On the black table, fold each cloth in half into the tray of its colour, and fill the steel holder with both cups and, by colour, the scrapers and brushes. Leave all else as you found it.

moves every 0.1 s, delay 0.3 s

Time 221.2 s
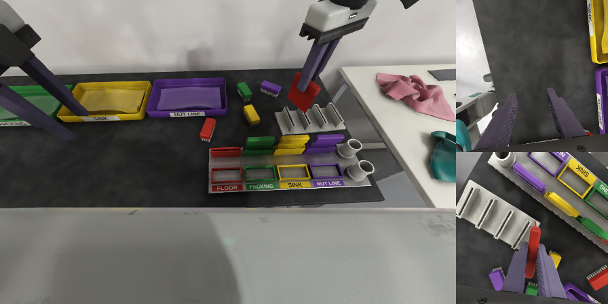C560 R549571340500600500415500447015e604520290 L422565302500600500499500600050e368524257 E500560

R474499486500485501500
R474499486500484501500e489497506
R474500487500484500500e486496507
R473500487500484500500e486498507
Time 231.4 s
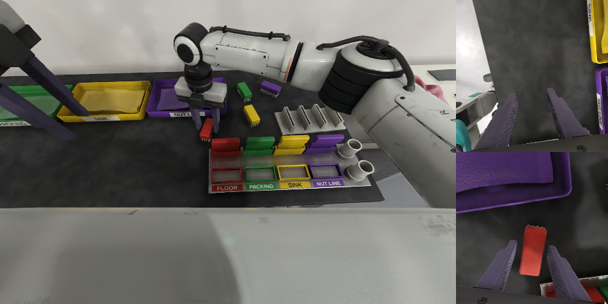C560 R482611337500600500597500475052e549540304 L422565302500600500499500600050e368524257 E500560

R500500500500500500492
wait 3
R500500500500500500492
hold
R500500500500500500492
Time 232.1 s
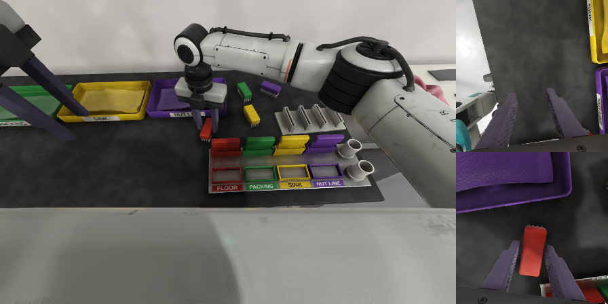C560 R482611337500600500597500475044e549540304 L422565302500600500499500600050e368524257 E500560

hold
hold
hold
R500495500500500500492
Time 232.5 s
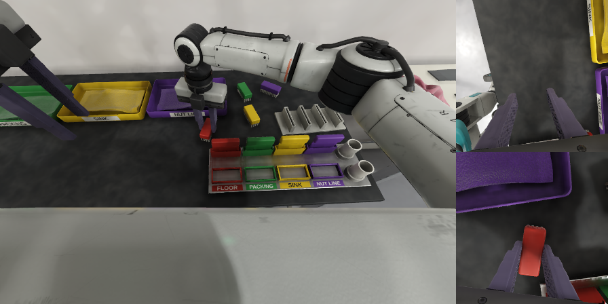C560 R482611337500600500597500475033e549540304 L422565302500600500499500600050e368524257 E500560

R500490500
R500483500500501500500e500489501
R500478500500503500500e501484501
R500471500500507500500
R500466500500510500500
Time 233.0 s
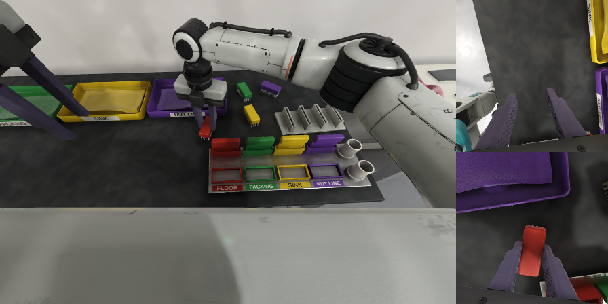C560 R482608337500600500597500475033e549539304 L422565302500600500499500600050e368524257 E500560

R501464499500512500500
R502468496499513500500
R504475493499514500500
R505482491500515500500
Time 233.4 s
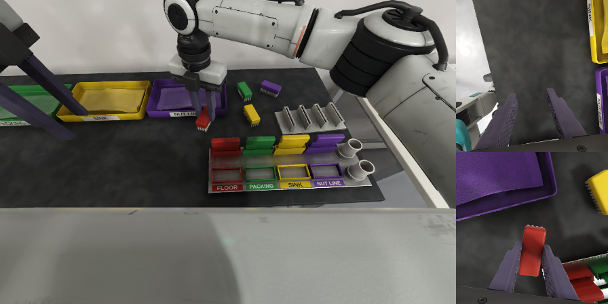C560 R482594337500600500593500464033e550532304 L422564302500600500499500600050e368524257 E500560

R506487490500515500500
R507490489500515500500
R507491489499515499500
R507491489499515499500e507493500
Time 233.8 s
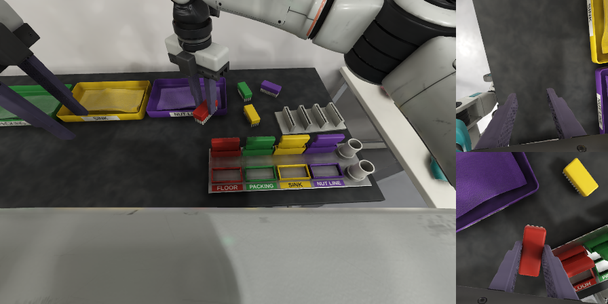C560 R483584334500600500583501444033e552526304 L422564302500600500499500600050e368524257 E500560

R506491488500515500500e509493500
R507491487500515500500e510495500
R507493484499516500500e512494499
R508495481499516500500e513495499
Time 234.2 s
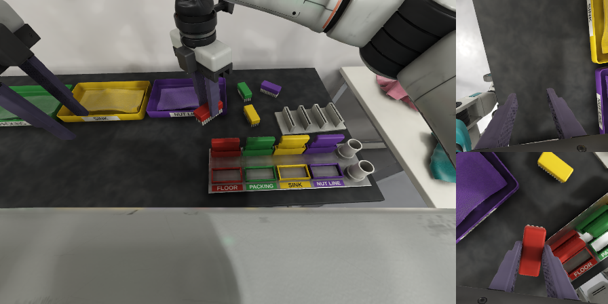C560 R487581329500600500568500427033e556525305 L422565302500600500499500600050e368524257 E500560

R509497476500515500500
R509499472499515500500
R510501469499515500500
R510502468499515499500
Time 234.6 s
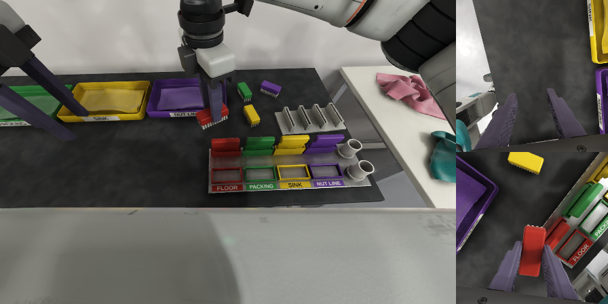C560 R490578321500600501549501413033e562522304 L422565302500600500499500600050e368524257 E500560

R510501468499515499500
R509502468499516500500
R509504470499516500500
R508508473499514500500
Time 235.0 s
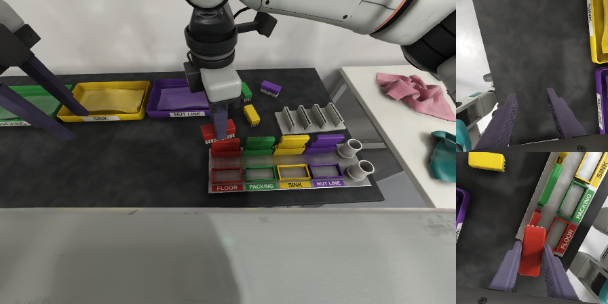C560 R494578308500600501527501404033e568522304 L422565302500600500499500600050e368524257 E500560

R506517482499509500500
R503526491e503511501
R501529497e502512501
R500529499
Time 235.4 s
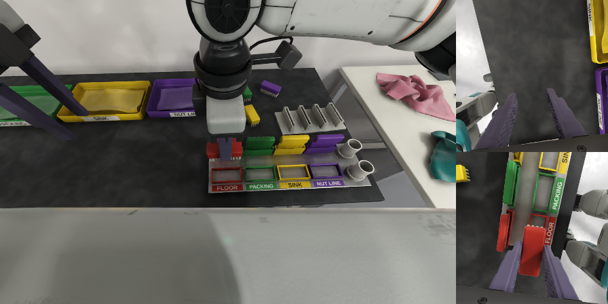C560 R498581295499600501506501400033e572522303 L422565302500600500499500600050e368524257 E500560

R500526500
R500522500
R500518500
R500514500
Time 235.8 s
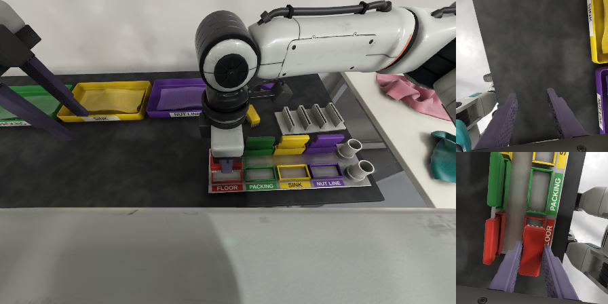C560 R498594294500600500505500400033e573528304 L422565302500600500499500600050e368524257 E500560

R500510500
R500507500
R500503500
hold
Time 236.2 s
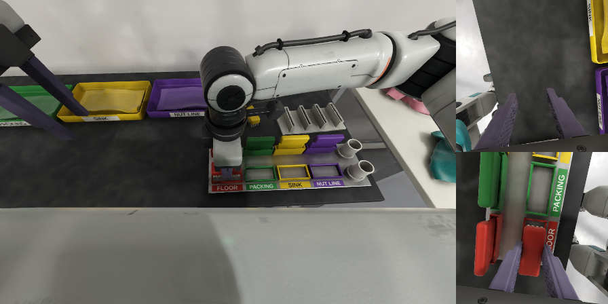C560 R498601294500600500505500400033e573533304 L422565302500600500499500600050e368524257 E500560

hold
R500502500
R501504500
R501505500
R500505500
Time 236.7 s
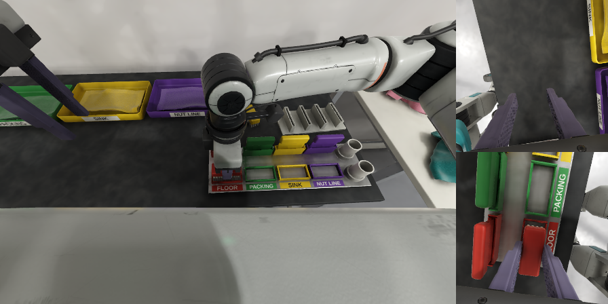C560 R498603294500600500505500400033e573534304 L422565302500600500499500600050e368524257 E500560

R500506500
R500506500
R500506500
R500506500
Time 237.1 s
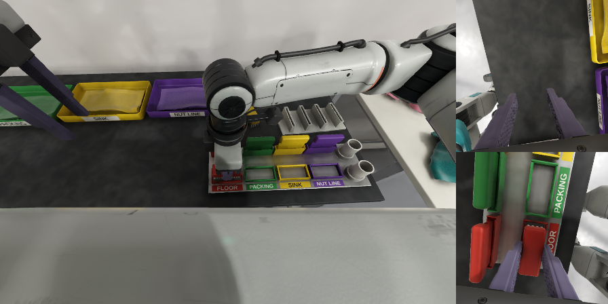C560 R498605294499600500505500400033e574535304 L422565302500600500499500600050e368524257 E500560

R500505500
R500504500
hold
hold
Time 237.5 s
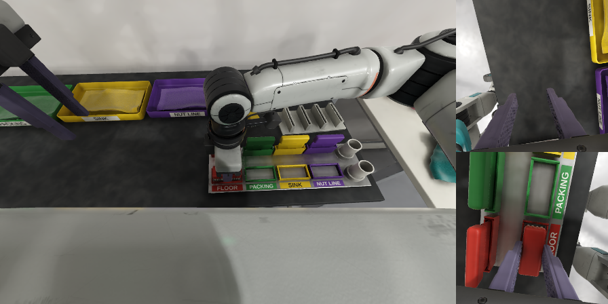C560 R499607294500600500505500400033e574536304 L422565302500600500499500600050e368524257 E500560

R500500500500500500519
hold
hold
R500499500
hold
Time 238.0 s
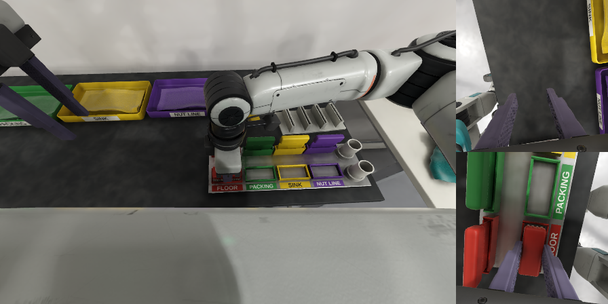C560 R499608294500600500505500400033e573537304 L422565302500600500499500600050e368524257 E500560

hold
hold
hold
R500494500
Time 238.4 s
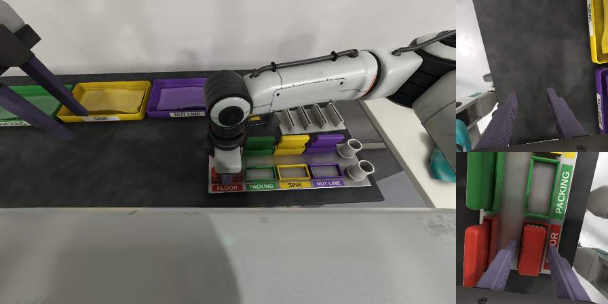C560 R499608294500600500505500400052e573537304 L422565302500600500499500600050e368524257 E500560

R500487500
R500478500
R500470500
R500462500e499475499
R500458501e500475499
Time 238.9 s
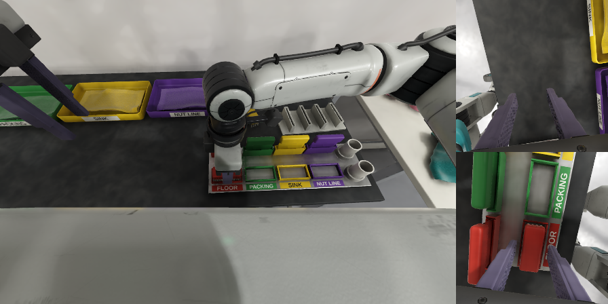C560 R499602294500600500505500400052e574534304 L422565302500600500499500600050e368524257 E500560

R501461504500502500500e500479498
R503469508500505500500
R506483515500510499500
R508493521500514499500
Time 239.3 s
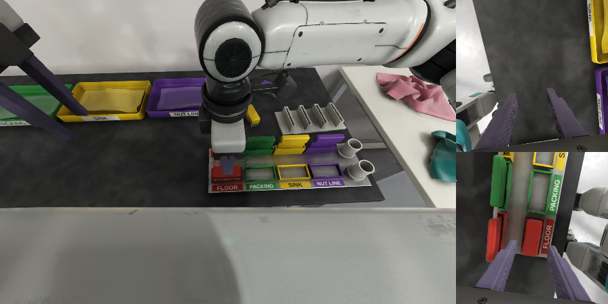C560 R499587294499600500504500400052e574526304 L422565302500600500499500600050e368524257 E500560

R509499524499515500500
R509500525500515500500
R510501525500516500500
R509500525500516500500
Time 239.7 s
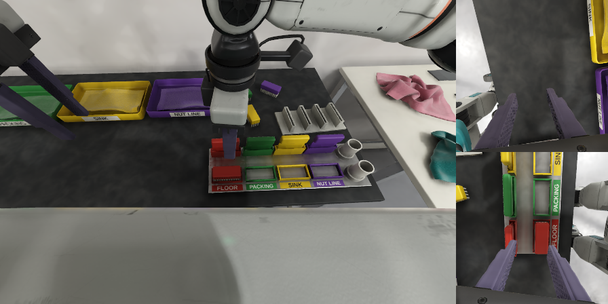C560 R501580302500600500488500401052e576521303 L422565302500600500499500600050e368524257 E500560

R509500525501515500500
R509501525501515500500
R510501525500516500500
R510502525500516500500
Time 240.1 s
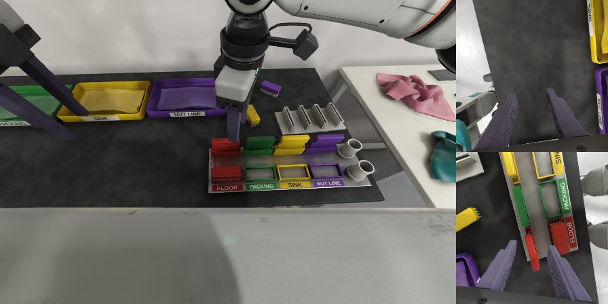C560 R505580312500600499465499406052e579522302 L422565302500600500499500600050e368524257 E500560

R509503525501515499500e502498499
R509504525501515499500e499497500
R509505525500516500500
R509507525500516500500
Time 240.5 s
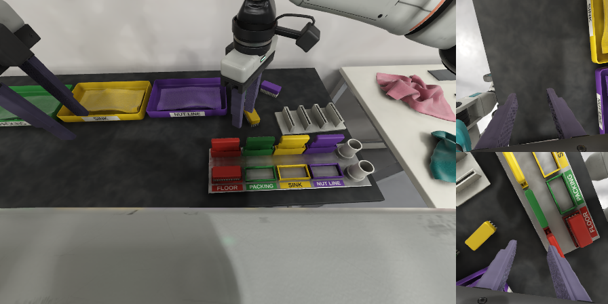C560 R510581324500600499443499418052e581523301 L422565302500600500499500600050e368524257 E500560

R509508525501515500500
R509508524501515500500
R510507525501516500500
R510507525501516500500
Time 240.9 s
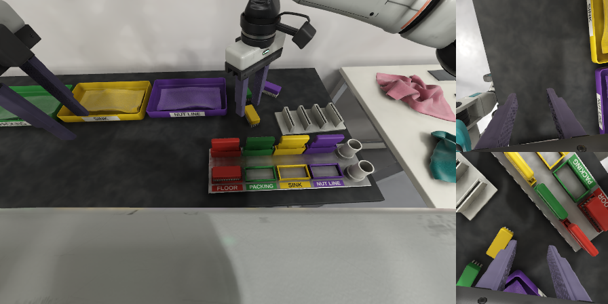C560 R514584335500600499425500434052e581523301 L422565302500600500499500600050e368524257 E500560

R509508525500515500500
R509509525500515500500
R507513520501512500500
R505519515501509500500
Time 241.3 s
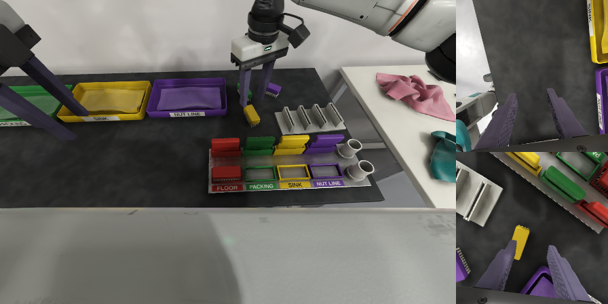C560 R518587345500600500412500453052e580525302 L422565302500600500499500600050e368524257 E500560

R503526508501505500500e497509502
R501531503
R500529500
R500526499500500500500
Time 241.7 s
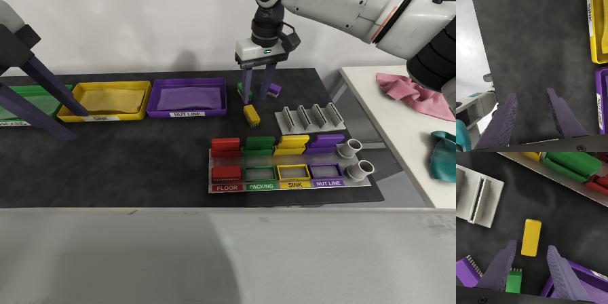C560 R521594353500600499405500469052e577529303 L422565302500600500499500600050e368524257 E500560

R500521500
R500517500
R500512500
R500508500
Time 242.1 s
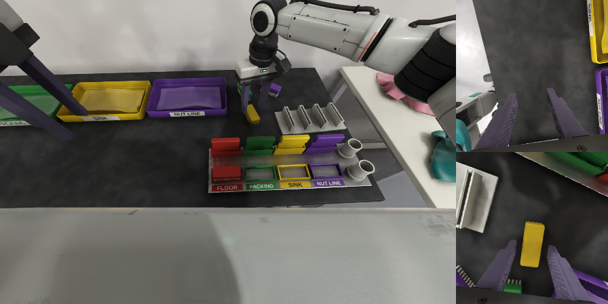C560 R521606353500600500405500469052e577534303 L422564302500600500499500600050e368524257 E500560

hold
R500501500
hold
hold
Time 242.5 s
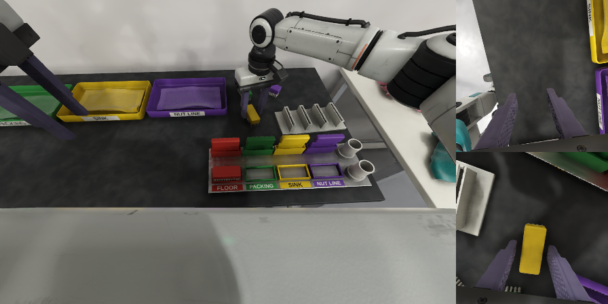C560 R521611354500600500405500469052e576537303 L422564302500600500499500600050e368524257 E500560

R500500500500500500492
hold
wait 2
R500500500500500500492
hold
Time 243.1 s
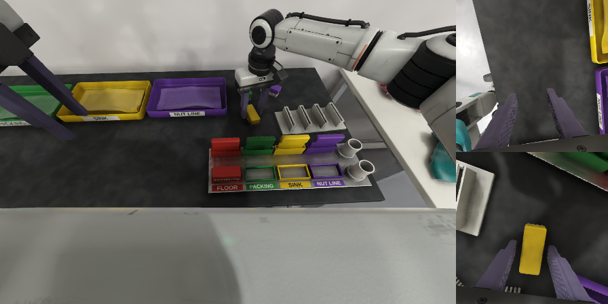C560 R521611354500600500405500469049e577537303 L422564302500600500499500600050e368524257 E500560

R500500500500500500492
hold
hold
hold
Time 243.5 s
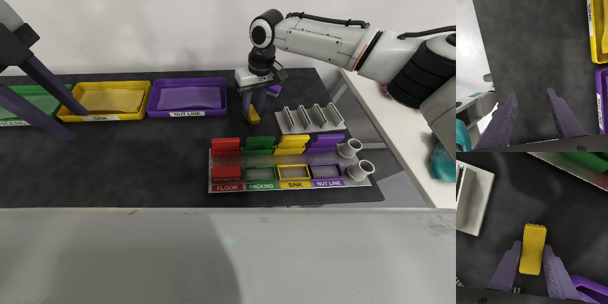C560 R521611354500600500405500469036e577537303 L422564302500600500499500600050e368524257 E500560

R500500500500500500492
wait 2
R500495500
R500490500
R500483500500499500500
R500477500500497500500
R500470500500493500500e500482500
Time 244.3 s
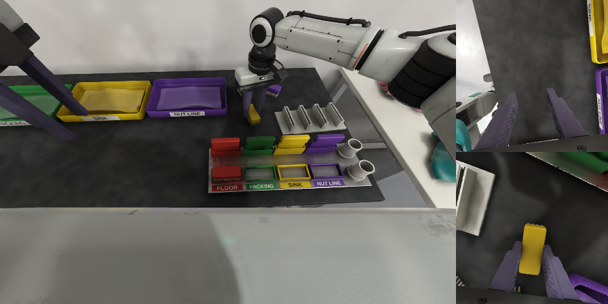C560 R521609354500600500405500469033e577537303 L422564302500600500499500600050e368524257 E500560

R500466499500490500500
R501465496500488500500
R504468492499486500500
R507475486499485500500
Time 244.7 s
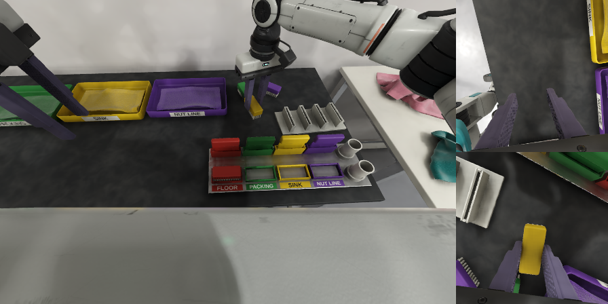C560 R521599354500600501408500462033e577532303 L422564302500600500499500600050e368524257 E500560

R509483480500485500500
R510487477500485500500
R511490475499485499500
R511491475499484499500e520493491
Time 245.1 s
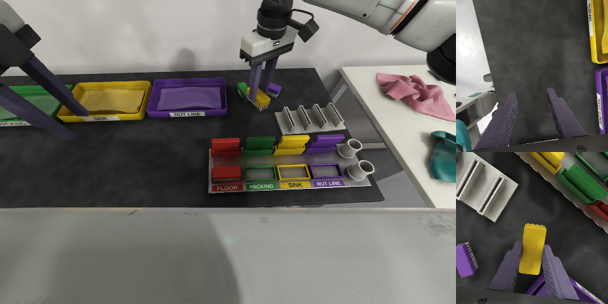C560 R523585348500600501419500441033e583525301 L422565302500600500499500600050e368524257 E500560

R511490475499484500500
R511490474499485500500
R511491474499485500500
R512493474499485500500
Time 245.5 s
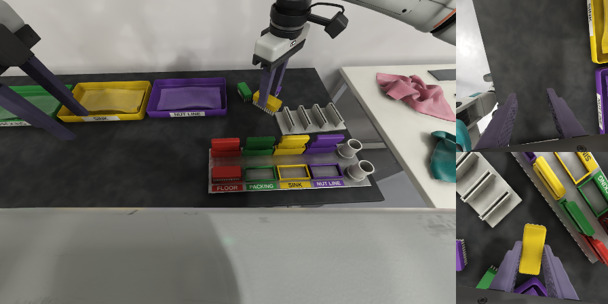C560 R528582338500600501434501425033e590523298 L422565302500600500499500600050e368524257 E500560

R513495473499485500500
R514497471499484500500
R515500469499484500500
R515501469499485500500
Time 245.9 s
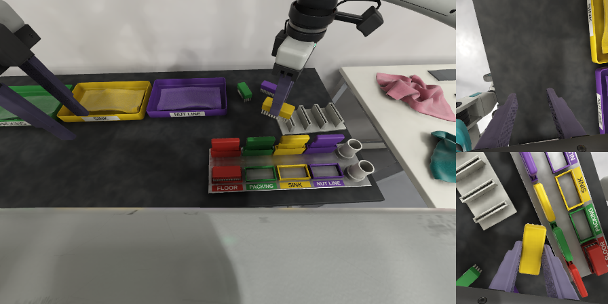C560 R533578327500600500453500412033e599522294 L422565302500600500499500600050e368524257 E500560

R515501469500485500500e519499484
R515502469499484500500
R515502469499484500500
R515505470499485500500
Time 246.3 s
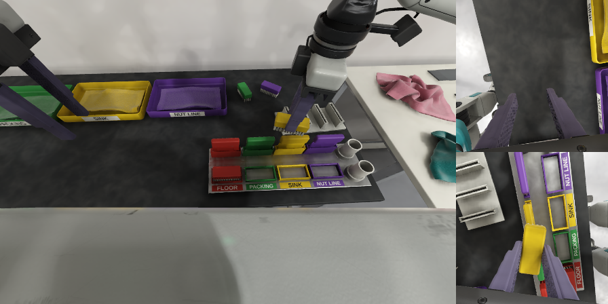C560 R540578312500600501478501402033e610523286 L422565302500600500499500600050e368524257 E500560

R513508473500486500500
R509516482499491499500
R504525491499496499500
R501530497
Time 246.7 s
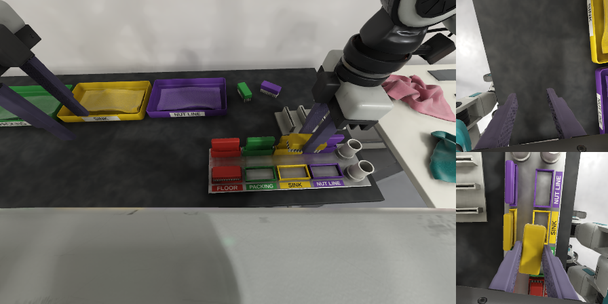C560 R546580300499600501499501400033e617525280 L422565302500600500499500600050e368524257 E500560

R500529499
R500526500
R501522500
R500518500
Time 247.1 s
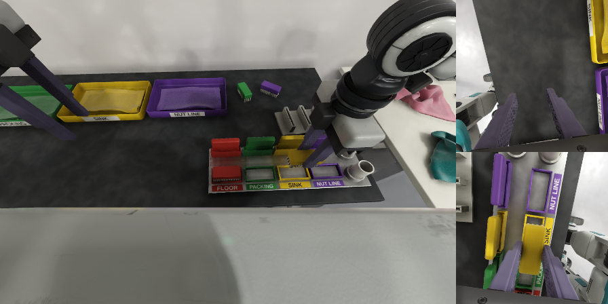C560 R548591296500600500505500400033e620530276 L422565302500600500499500600050e368524257 E500560

R500514500
R500510500e502500499
R500507500
hold
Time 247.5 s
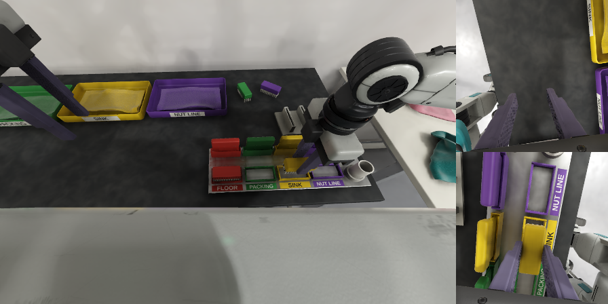C560 R548601296500600500505500400033e620535276 L422565302500600500499500600050e368524257 E500560

hold
hold
R501502500
R501504500
R501505500
